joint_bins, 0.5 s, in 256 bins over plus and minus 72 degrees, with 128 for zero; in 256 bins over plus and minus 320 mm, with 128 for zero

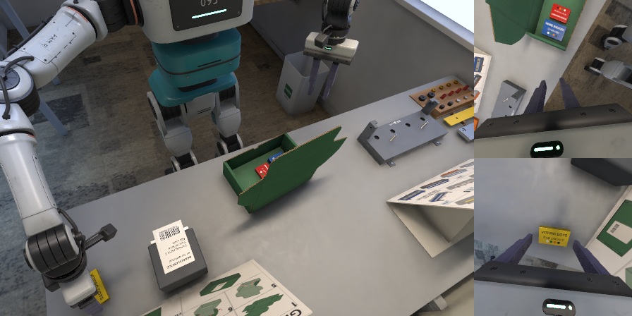R joints 90 50 -116 54 -87 69 -93, 552 -532 44, 2 -20 -98, 99 14 -1, 107. L joints 124 63 -115 128 -83 82 5, 382 257 211, 14 1 -99, -84 -53 -12, 35. Torso joints 385. Base. Camera 777 -290 749, -46 31 -83, 49 87 6

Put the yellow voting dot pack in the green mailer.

123 125 128 124 129 124 127 134 128 128 128 128 128 128 128 71 128 128 128 128
